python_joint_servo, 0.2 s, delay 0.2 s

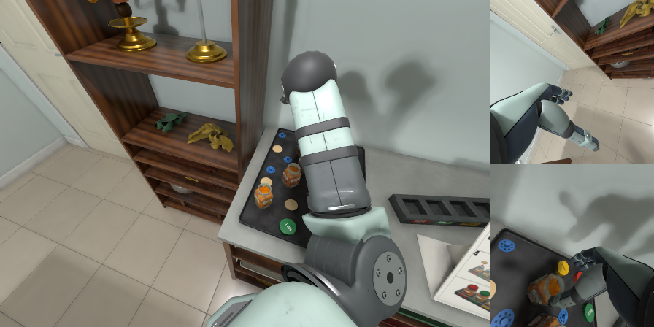R joints 128 21 -43 80 6 -24 47, 445 -645 153, 0 1 -100, 4 -100 -1, 72, tips 13 -3 105, 18 82 105, 3 82 105, -10 82 102. L joints 170 54 55 137 73 -17 -11, 380 228 321, 0 0 -100, -100 0 0, 81, tips 13 10 103, 18 -89 104, 3 -89 105, -11 -90 102. Torso joints 708. Base. Head -39 49. Camera 115 -50 638, 51 -41 -75, -63 -78 0
right.servo_j([2.232, 0.363, -0.743, 1.389, 0.103, -0.413, 0.817])
right.gripper.move(0.072)
right.move_thumb(0.013, -0.003, 0.105)
right.move_index(0.018, 0.082, 0.105)
right.move_middle(0.003, 0.082, 0.105)
right.move_ring(-0.010, 0.082, 0.102)
left.servo_j([2.968, 0.936, 0.967, 2.395, 1.279, -0.304, -0.199])
left.gripper.move(0.081)
left.move_thumb(0.013, 0.010, 0.103)
left.move_index(0.018, -0.089, 0.104)
left.move_middle(0.003, -0.089, 0.105)
left.move_ring(-0.011, -0.090, 0.102)
torso.move(0.708)
base.move(0.000, 0.000, 0.000)
head.move(-0.676, 0.849)

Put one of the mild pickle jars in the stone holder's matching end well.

right.servo_j([2.204, 0.334, -0.701, 1.370, 0.243, -0.561, 1.007])
right.move_thumb(0.013, -0.003, 0.104)
head.move(-0.674, 0.849)
